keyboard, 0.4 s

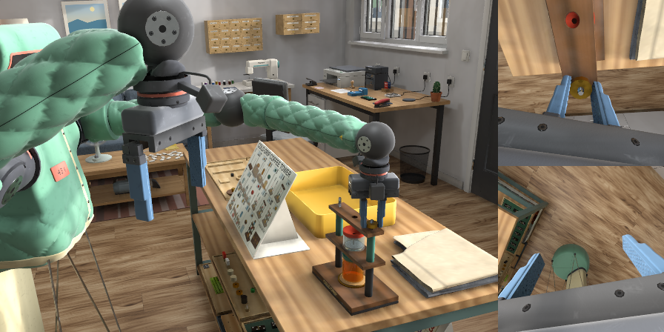R -110 223 564, 0 100 0, -45 0 -89, 110. L 279 507 1033, 0 100 0, 100 0 -2, 29. Base. Camera 742, -1 32 95, 100 5 0

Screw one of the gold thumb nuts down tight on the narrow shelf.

L> e45 x29
